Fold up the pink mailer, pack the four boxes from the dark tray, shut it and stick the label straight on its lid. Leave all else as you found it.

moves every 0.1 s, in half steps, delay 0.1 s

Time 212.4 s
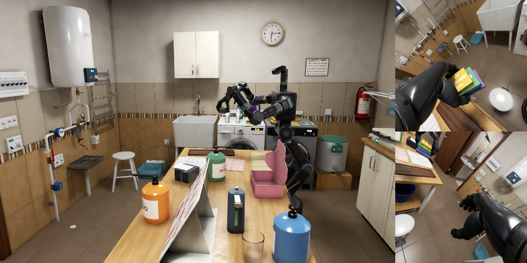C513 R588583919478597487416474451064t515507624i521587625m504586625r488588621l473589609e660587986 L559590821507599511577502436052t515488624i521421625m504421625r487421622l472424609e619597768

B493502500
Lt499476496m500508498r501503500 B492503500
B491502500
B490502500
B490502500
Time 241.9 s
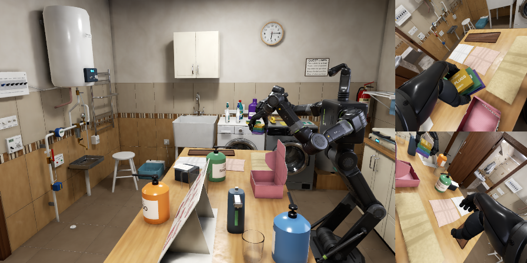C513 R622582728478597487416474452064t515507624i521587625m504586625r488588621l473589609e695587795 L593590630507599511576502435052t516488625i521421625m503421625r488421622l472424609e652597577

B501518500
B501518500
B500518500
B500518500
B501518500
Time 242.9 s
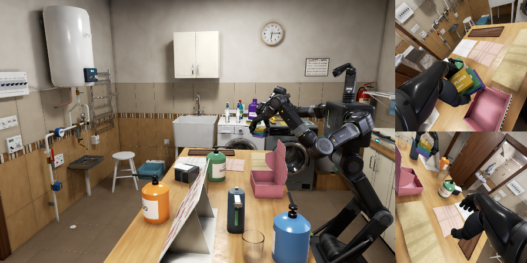C513 R620582709478597487416474452064t515507624i521587625m504586625r488588621l473589609e692587775 L590590611507599511576502435052t516488625i521421625m503421625r488421622l472424609e650597558

B501518500
B501518500
B501518499
B501518500
Lt500475496m501507499r499503500 B500518500
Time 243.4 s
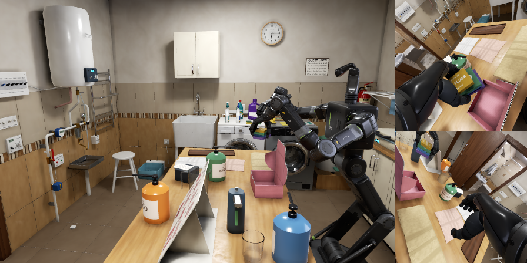C513 R618582699478597487416474452064t515507624i521587625m504586625r488588621l473589609e691587766 L589590601507599511576502435052t516488625i521421625m503421625r488421622l472424609e648597548

B500517500
B501517500
B501517500
B501517500
B501516500
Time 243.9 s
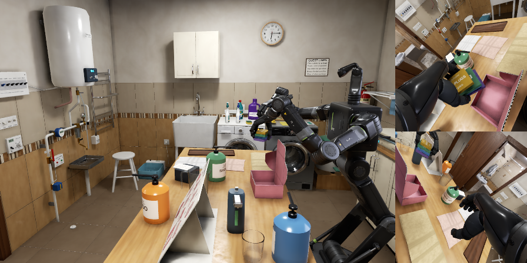C513 R617582690478597487416474452064t515507624i521587625m504586625r488588621l473589609e689587757 L587590592507599511576502435052t515488625i521421625m504421625r487421622l472424609e647597539

B501516500
B501516500
B501516500
B500516500
B500516500
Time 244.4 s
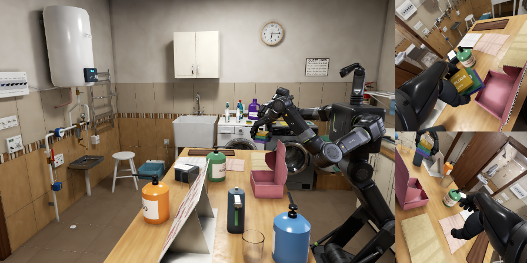C513 R616582681478597487416474452064t515507624i521587625m504586625r488588621l473589609e688587748 L586590583507599511576502435052t515488625i521421625m504421625r487421622l472424609e646597531

B501515500
B501514500
B501514500
B501515500
B500514500
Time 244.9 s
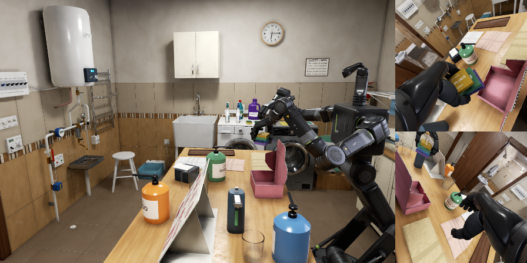C513 R615582674478597487416474452064t515507624i521587625m504586625r488588621l473589609e687587740 L585590575507599511576502435052t515488625i521421625m504421625r487421622l472424609e645597523

B500513500
B501513500
B501513500
B500513500
B500512500
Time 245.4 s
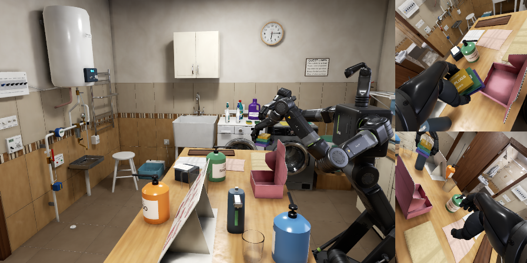C513 R614582666478597487416474452064t515507624i521587625m504586625r488588621l473589609e686587733 L584590568507599511576502435052t515488625i521421625m504421625r487421622l472424609e644597515

B501511500
B501511500
B500511500
B500510500
B501510500
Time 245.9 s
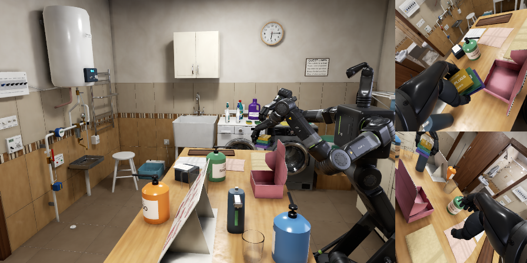C513 R613582660478597487416474452064t515507624i521587625m504586625r488588621l473589609e685587727 L583590562507599511576502435052t515488625i521421625m504421625r487421622l472424609e643597509

B501510500
B500509500
B500508500
B501508500
B501508500
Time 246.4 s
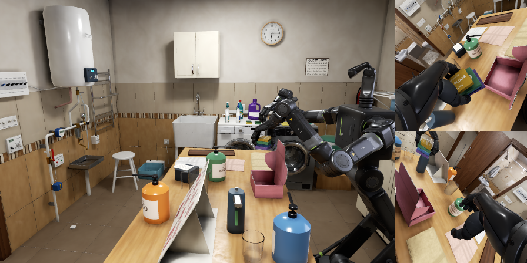C513 R612582656478597487416474452064t515507624i521587625m504586625r488588621l473589609e685587722 L583590557507599511576502435052t515488625i521421625m504421625r487421622l472424609e642597504

B500507500
B500506500
B500506500
B500506500
B500505500
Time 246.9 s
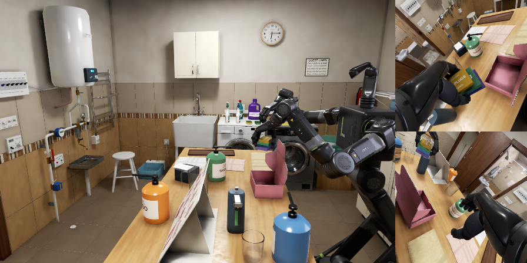C513 R612582652478597487416474452064t515507624i521587625m504586625r488588621l473589609e684587718 L582590553507599511576502435052t515488625i521421625m504421625r487421622l472424609e642597501

B500504500
B500504500
B501504500
B501503500
B500502500
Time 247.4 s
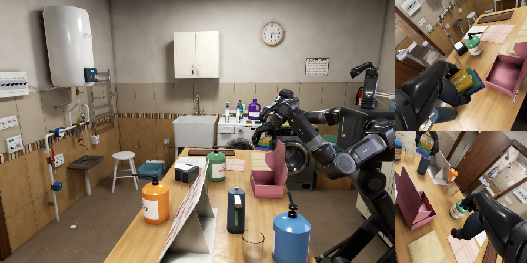C513 R612582649478597487416474452064t515507624i521587625m504586625r488588621l473589609e684587716 L582590551507599511576502435052t515488625i521421625m504421625r487421622l472424609e641597498

B500502500
hold
B500501500
hold
hold
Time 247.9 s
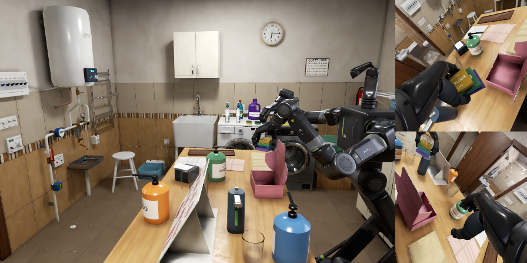C513 R611582648478597487416474452064t515507624i521587625m504586625r488588621l473589609e684587715 L582590550507599511576502435052t515488625i521421625m504421625r487421622l472424609e641597498

Lt500475496r501504499
Le504486483
Le511468462
Le514456452
Le515452453
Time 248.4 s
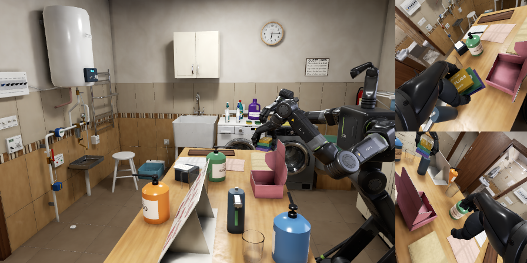C513 R611582648478597487416474452064t515507624i521587625m504586625r488588621l473589609e684587715 L582590550507599510576502435052t515488625i521421625m504421625r487421622l472424609e642594494

Le516450456
Le516450461
Le514448467
Le517450470
Le517450473
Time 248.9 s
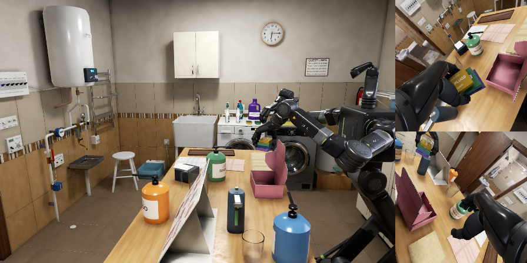C513 R611582648478597487416474452064t515507624i521587625m504586625r488588621l473589609e684587715 L582590550507599510576502435052t515488625i521421625m504421625r487421622l472424609e646581484

L503496500e516450477
Le512448482
Re497504500 Le514448483
Le516450487
Le513460490
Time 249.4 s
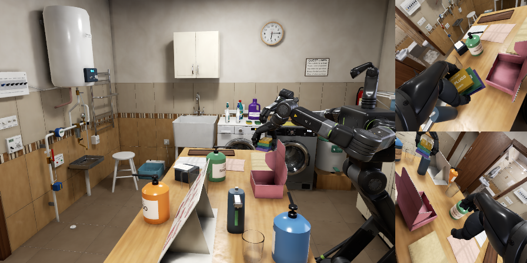C513 R611583648478597487416474452064t515507624i521587625m504586625r488588621l473589609e684587715 L582590550507599511576502435052t515488625i521421625m504421625r487421622l472424609e650568478

hold
hold
hold
hold
hold
L504514508500514500500
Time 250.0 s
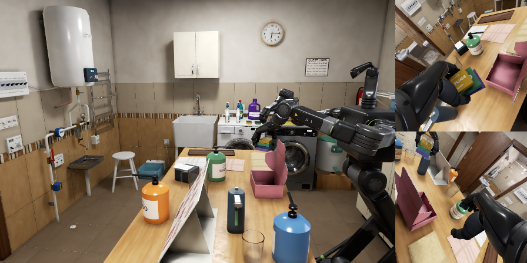C513 R611582648478597487416474452064t515507624i521587625m504586625r488588621l473589609e684587715 L582590550507599511576502435052t515488625i521421625m504421625r487421622l472424609e651563477

L505530519500528500500
L505544525500538500500
L504544527500538500500
L506546528500540500500
L507546529500540500500
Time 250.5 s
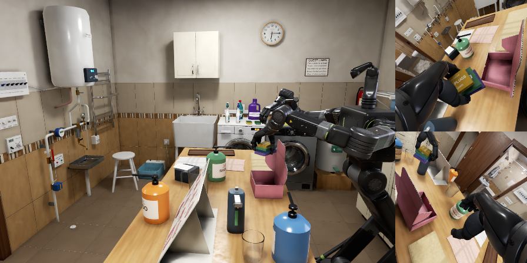C513 R611582648478597487416474452064t515507624i521587625m504586625r488588621l473589609e684587715 L582597554509599509560502420052t515488625i521421625m504421625r487421622l472424609e648568480

L509546530500540500500
L507550532500540500500
L508552538500540500500e475524539
L508556543502538501500e474526544
L514562558502540501500e474530551
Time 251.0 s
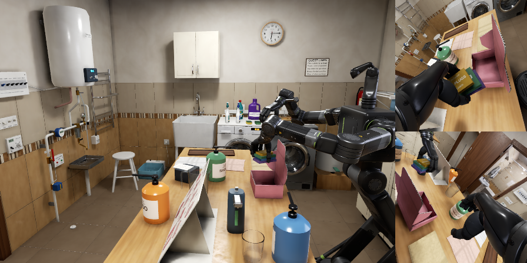C513 R611582648478597487416474452064t515507624i521587625m504586625r488588621l473589609e684587715 L583610562512599505529502404052t515488625i521421625m504421625r487421622l472424609e642575489

L522568570500538500500e472536560
L528568580499536502500e474536564
L529564584499534502500e475530568
L534564588500532500500
L534564588500530500500
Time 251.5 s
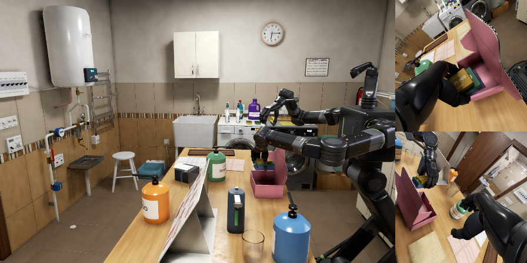C513 R611582648478597487416474452064t515507624i521587625m504586625r488588621l473589609e684587715 L588627580512599501497502400052t515488625i521421625m504421625r487421622l472424609e635583503

L534562585502528501500
L532556578502526501500
L522534549500516500500
L510512519
hold
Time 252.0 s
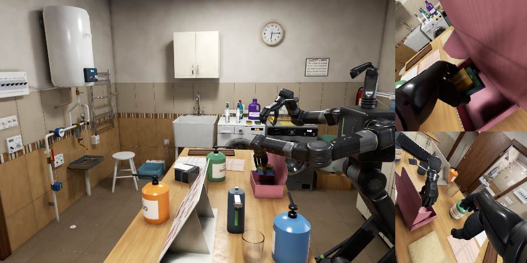C513 R611582649478597487416474452064t515507624i521587625m504586625r488588621l473589609e684587715 L595641599513599499475502403052t515488625i521421625m504421625r487421622l472424609e632591521

L502496494502500501500
hold
L501498498
hold
L503518500
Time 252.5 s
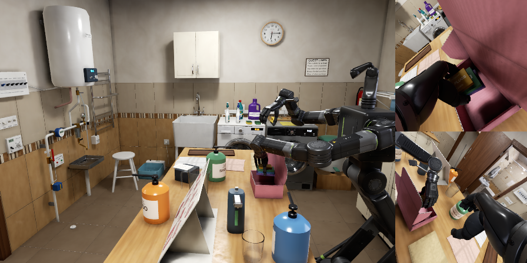C513 R611582648478597487416474452064t515507624i521587625m504586625r488588621l473589609e684587715 L596642599512599499474502403052t515488625i521421625m504421625r487421622l472424609e632591521

L504544498e503514505
L507570498e507530511
L506580499e510538516
L506578499t501475496r500503500e512540517
L504564498
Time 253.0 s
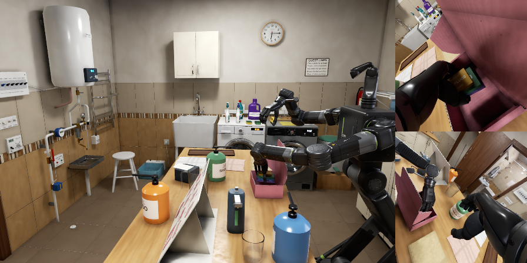C513 R611582649478597487416474452064t515507624i521587625m504586625r488588621l473589609e684587715 L596652600512599498474502403052t515488625i521421625m504421625r487421622l472424609e633596523

L504546498
L504532498
L503516497
hold
hold
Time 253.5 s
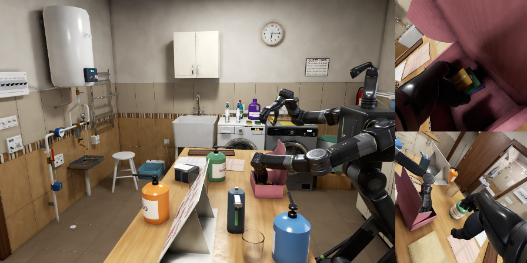C513 R611582649478597487416474452064t515507624i521587625m504586625r488588621l473589609e684587715 L597666600512599499474502403052t515488625i521421625m504421625r487421622l472424609e635602525

hold
hold
hold
L501498496
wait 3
R475526490502494488500t500497500i500503500m500503500r500502500l500502499 Lt500484498i500509499m500504499r500502500
R446556481502490478500t500492500i500508500m500509500r500508500l499507497 Lt500496500i500502500m500501500r500501500
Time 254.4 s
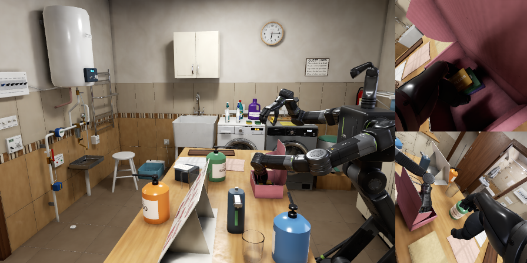C513 R611582649478597487416474452064t515507624i521587625m504586625r488588621l473589609e684587715 L597666600512599499474502403052t515488625i521421625m504421625r487421622l472424609e635602525

R422578475504486470500t500486500i500512500m500514500r500512500l499511496 Lt500501500i500499500m500499500r500499500l500499500
R418582474505486468500t500484499i500515499m500517500r500513500l499513494 Lt500501500i500499500m500499500r500498500l500498500
R420584471505488468500t500488499i500511499 L501494498t500501500i500498500m500498500r500497500l500497500
R427586466505490468500r500507500 L503486497t500502500i500498500m500497500r500497500l500497500
R436588458504494467500i500502500r500505500 L504464498t500505500i500493500m500494500r500493500l500491500
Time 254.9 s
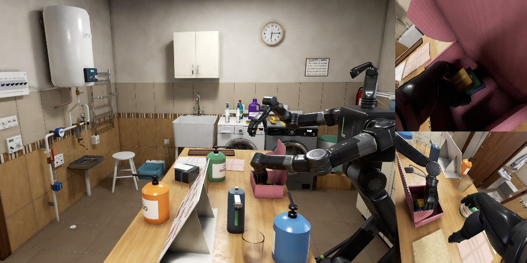C513 R595601644503599489418496443096t515490623i521604625m504605625r488602622l472603603e668591702 L596666600512599499474502403057t516491625i521419625m504419625r487419622l472423609e635602525

R448590447504498467500 L504442498t499504500i500495500l501492500
R465586430500506469500 L501428498t499502500l501494500
R476580416497514472500 L501428498r500499499e489462488
R485572408495522475500 L501434498
R490564409493526476500 L504440495501498498500l500499500
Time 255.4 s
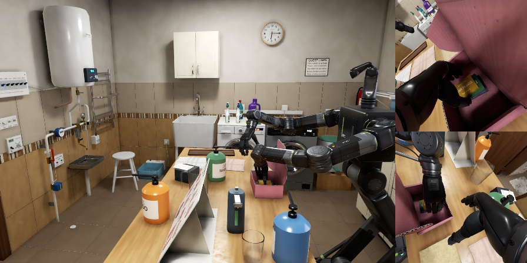C513 R583623629532594489420520443096t515488623i521604625m504606625r487607622l472604602e653595683 L596653600512599499474502403066t515494625i521413625m504413625r487412622l473413609e633596522

R494552420496528476500 L501448477506490499500l500498500
R498538436499526473500 L496456455510480500500
R505524453503520471500 L492466431516472500500l500498500
R514514465506516471500 L492474416520468501500e538506394
R520506472507514469500 L492480403522466502500e551510387
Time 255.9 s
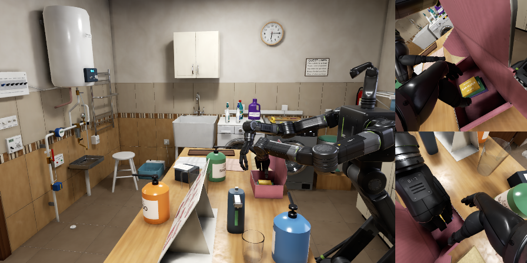C513 R582635611549584478417538460096t515488623i521604625m504606625r487607622l472604602e647598667 L595641592511599506486508401066t515494625i521413625m504413625r487413621l473411609e635592509

R527502476508516468500 L492482400522468505500e558508392
R536502475507516467500 L499486401522478505500e562512406
R540504476507514467500 L506490404521488507500e560510420
R539506481505512468500 L521494398516492508500
R537508484506510474500 L536498393514496509500
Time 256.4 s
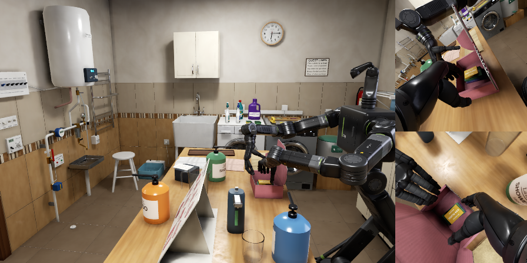C513 R590636604568569475427563474096t515488623i521604625m504606625r487607622l472604602e644597659 L594637568504596527507526404066t515494625i521413625m504413625r487413621l473412609e650594483

R536510488504508480500 L554502394512496507500
R536510491503504487500 L567504402515496507500
R534512494 L587510429519494505500
R534516494 L602514457523492503500
R529518496 L610524486526488503500e599472449
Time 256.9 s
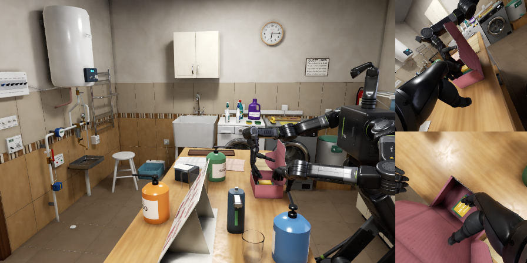C513 R599638600577559474436574480096t515488623i521604625m504606625r487607622l472604602e645600657 L607638544496592539509540409066t515494625i521413625m504413625r487413621l473412609e673594463

R524516499 L603530507526484503500
R514516501 L578534546523484503500
R506520502 L549532579517488501500
R499524504 L526520573512494502500e499548514
R499530504 L510508542e500534510
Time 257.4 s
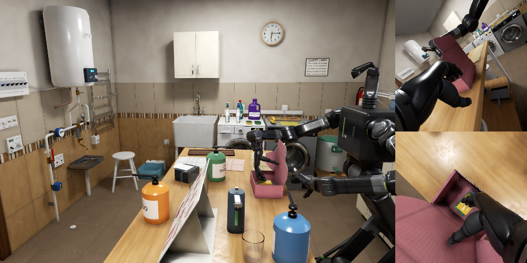C513 R603643599576559474435574480096t515488623i521604625m504606625r489604622l472604602e648604660 L628645550487582556518557420066t515494625i521413625m504413625r487413621l473412609e689592456

R502526504r497508498
R506522502
Rm499508499r496514497
Rm499510499r495516496
Rm499511499r495518496
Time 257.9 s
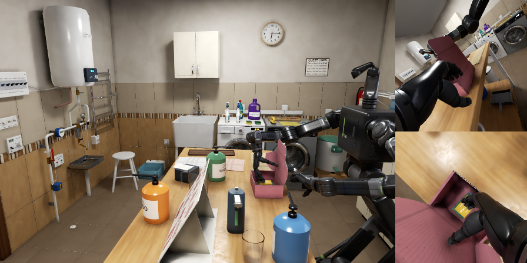C513 R602644599575561474434572480096t515488623i521604625m504600626r490595623l472604602e648605659 L630646555486581557519559421066t515494625i521413625m504413625r487413621l473412609e689597457

Rm499512498r494520495
Rm499513498r493521495
Rm499514498r493523494 L498500506
Rm499515498r492524493 L495500506
Rm499515498r492526492
Rm500516497r492527491
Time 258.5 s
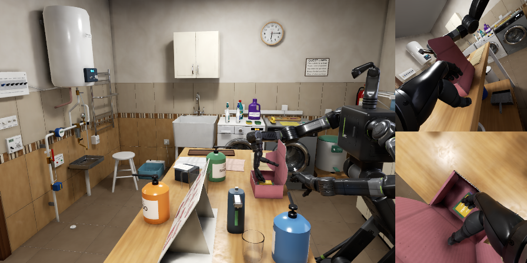C513 R602644599575561474434572480096t515488623i521604625m504602626r489597623l472604602e648605660 L630646556486581557518559421066t515494625i521413625m504413625r487413621l473412609e689597458

Rm500516497r491528490 L497500503
Rm500516497r491529489
Rm500516497r491529489 L488500505
L464500509504502501500e487532515
Rm500516496r491528488e501502498 L438498509504506501500e473544527
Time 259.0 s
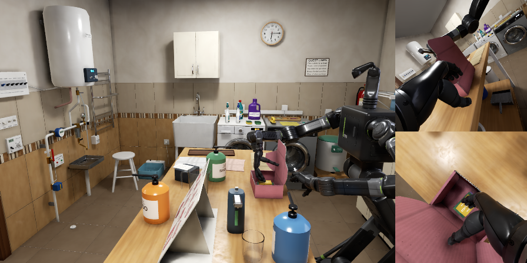C513 R603643599575561474434572480096t515488623i521604625m504605626r488602622l472604602e648605660 L629646556486581557518559421066t515494625i521413625m504413625r487413621l473412609e688598458

Rr491528488 L423494502501512498500e455538533
L417486497496514499500e442518533
Rr491528488 L419476504494514498500l497498500e435510535
Rr491529487 L422472519494516498500l496498500e426508543
L429474540494522498500l497497499e417510556
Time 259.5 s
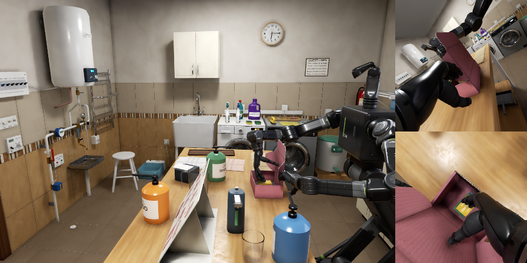C513 R603643598575561474434572479096t515488623i521604625m505607625r487604622l472604602e647604660 L613644556492581559511559420066t515494625i521413625m504413625r487413621l474412610e677605466

Rm498513497 L438482553494528498500r500497500l499499500e412510570
Rt501499500m498512497r491529486 L456488557494534495500e414506577
Rr492529486 L472492552494538492500m499497500r500499500l500499500e422500576
Rm497511497 L488494547495540491500e431496575
Rt501499500r492530486 L500496544493540489500e437492573
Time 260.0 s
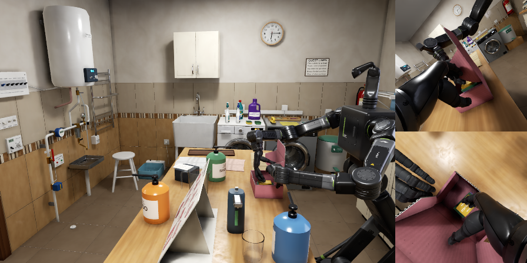C513 R602643598574561474434572479096t515488623i521604625m505608625r487604622l472604602e647604660 L601639567509583555492556417065t515494625i521414625m504414625r488412621l472410609e656607483

Rr492530485 L511498543492540488500i500497500m500499500e447490571
Rm497510497 L521500541492538491500i500495500e455490564
Rt500501500 L528502536492536491500m500501500
Rm496509498r492531485 L528504526494528495500i500494500
Rt499500500 L527504517495516496500
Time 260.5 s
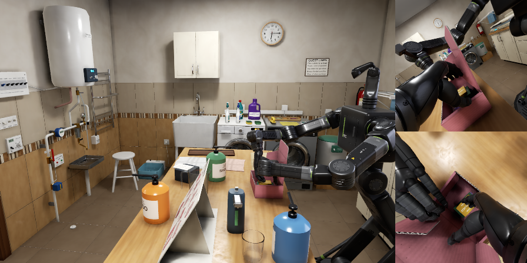C513 R602643598574561474434572479096t516487623i521604625m505608625r488604622l472604602e647604660 L605639576533584543470553421065t515494625i521415625m504412625r487412621l472411609e644605499

L519504508497506500500i501495500
Rm496508498 L506502502
L484500497502496501500
L455498489502488504500
Rm496507499 L438496478502478507500
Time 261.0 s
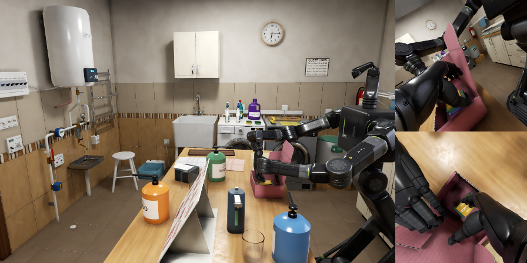C513 R602643598574562474433572479096t515487623i521604625m505608625r487604622l472604602e647604660 L609639577536585539465551422067t515494625i521411626m504413625r487412621l472411609e643605501

L444496467500470513500i501500499
Rm496506499r492531484 L457498457494466516500i500501499
Rr492532484 L459498449488468518500e524480439
Rm495506499 L461498447480474518500i500502500
L471492447477478515500i500502501
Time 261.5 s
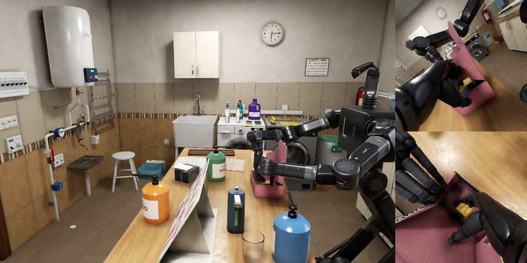C513 R602643598574562474433572479096t515487623i521604625m504608625r487604622l472604602e647604660 L596639568516589543479546414067t515494625i521411625m504413625r487412621l472411609e646603493

Rm496505499 L494480451478478511500
Rm496505500 L524458455483470504500
Rm496504500 L552438462489462501500
L564428472494458501500
Rr493531485 L567426485496458499500e573442423
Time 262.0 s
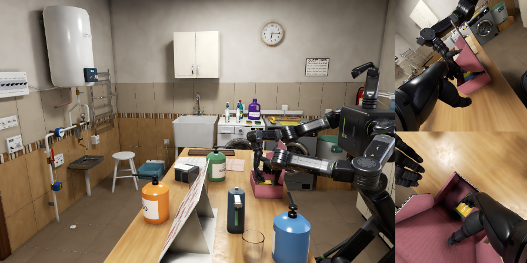C513 R602643598574562474433572479096t515487623i521604625m503607625r487605621l472604602e647604660 L597631555500595530499530405066t515494625i521413626m504413625r487412621l472411609e656594476

L565428496494458498500
Rm497504499 L567430506494460498500
L574428514493460496500
L582426520492462494500
Rm498504499 L581428525490466487500
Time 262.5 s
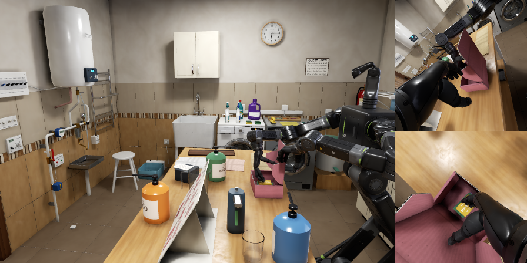C513 R602643598574562474433571480096t515487623i521604625m503607625r488605621l472604602e647604660 L614613553491597523533525409066t515494625i521413626m504413625r487412621l472411609e673581461

L574432527488472480500
Rm499503499r492530485 L557440531486476473500
L542454537486478470500
Rm499503500 L525472542487472479500
L516486547488464490500
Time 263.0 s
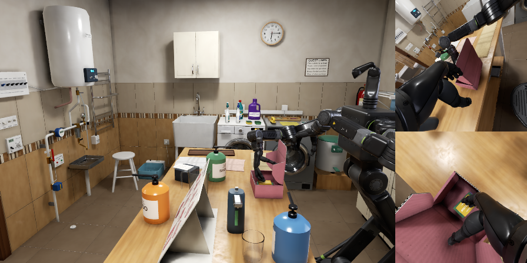C513 R602643599574562474433571480096t515487623i521604625m503607625r488605621l472604602e647604660 L631599558500599513555511417066t515494625i521413626m504413625r487412621l472411609e668573463

Rm499503500 L511496553490460497500
Rm500503500r491530486 L509498559490460500500e424462570
Rr490530486 L506500565490458500500
L504502571489458501500
Rm500502499 L505504576490458502500e422446623
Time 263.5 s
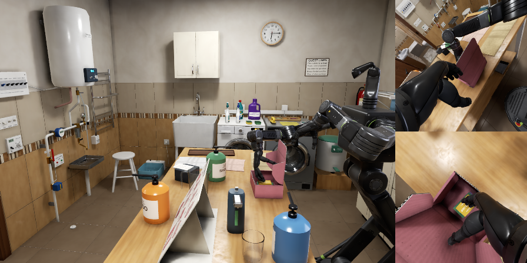C513 R602643599574562474433571480096t515487623i521604625m503607625r489605622l472604602e647604660 L636596572504600504580499441066t515494625i521413626m504413625r487412621l472411609e650565478

Rm501502499 L505506576492460506500e436446626
Rr489530485 L505508576495460509500e449450631
L505512576500464513500
L499518577509472520500e474472616
Rr488530485 L495522566512482523500e483484587
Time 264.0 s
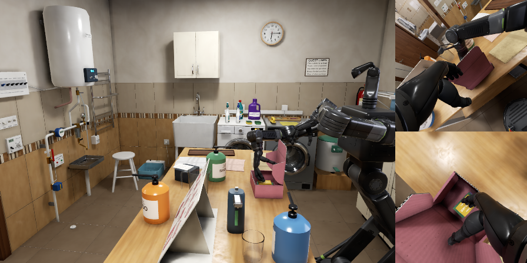C513 R602643599574562474433571480096t515487623i521604625m504608625r489604622l472604602e647604660 L638597588499600498595501469066t515494625i521413626m504413625r487412621l472411609e634554510

Rm500501500 L494514536509490515500e492492545
L495506512
Rr488530485
Rm500500501
Rr488528486
